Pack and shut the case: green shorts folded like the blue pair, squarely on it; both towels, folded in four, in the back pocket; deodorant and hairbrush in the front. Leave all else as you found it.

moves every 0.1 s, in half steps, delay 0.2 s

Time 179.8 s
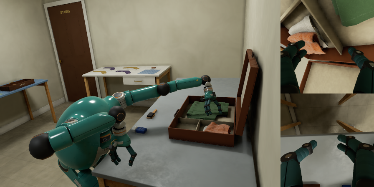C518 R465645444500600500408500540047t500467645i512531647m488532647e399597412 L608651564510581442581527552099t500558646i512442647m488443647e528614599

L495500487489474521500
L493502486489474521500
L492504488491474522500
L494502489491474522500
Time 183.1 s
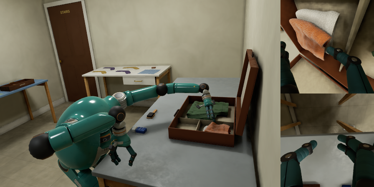C518 R465645444500600500408500540047t500467645i512531647m488532647e399597412 L602660552509574434543557570084t500507644i512406636m488406636e526619613

L494504489
L498502495
hold
hold
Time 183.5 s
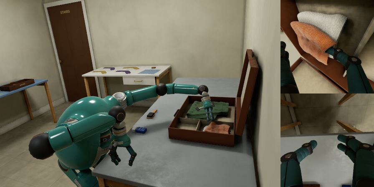C518 R465645444500600500408500540047t500467645i512531647m488532647e399597412 L600661548509574434543557570084t500507644i512406636m488406636e526619615

L496500494
L489502489
L488502486
L488502486
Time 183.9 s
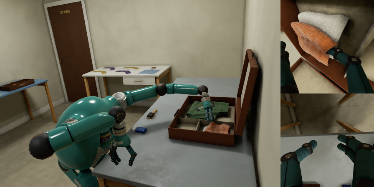C518 R465645444500600500408500540047t500467645i512531647m488532647e399597412 L600662547509574434543557570084t500507644i512406636m488406636e526619615

L488502486
L487502486
L487500486
L486498487
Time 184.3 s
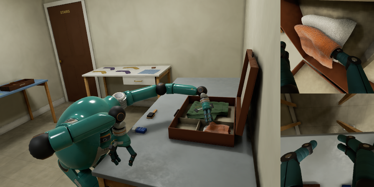C518 R465645444500600500408500540047t500467645i512531647m488532647e399597412 L597662544509574434543557570084t500507644i512406636m488406636e525619616

L484498487
L483498489e496488509
L485498494
L488498502
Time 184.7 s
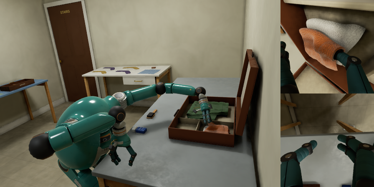C518 R465645444500600500408500540047t500467645i512531647m488532647e399597412 L594662541509574434543557570084t500507644i512406636m488406636e524618618

L489500506
L489498506
L489496506
L489498506
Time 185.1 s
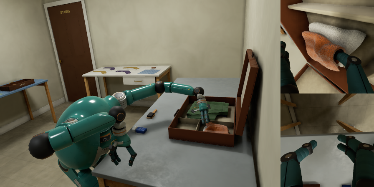C518 R465645444500600500408500540047t500467645i512531647m488532647e399596412 L591662542509574434543557570084t500507644i512406636m488406636e523616621

L490498504
L490498504
L489498506
L489498506
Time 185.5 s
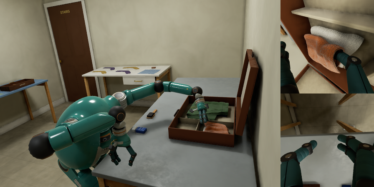C518 R465645444500600500408500540047t500467645i512531647m488532647e399596412 L589661543509574434543557570084t500507644i512406636m488406636e522616623

L489498506
L489498506
L489498506
L489498506
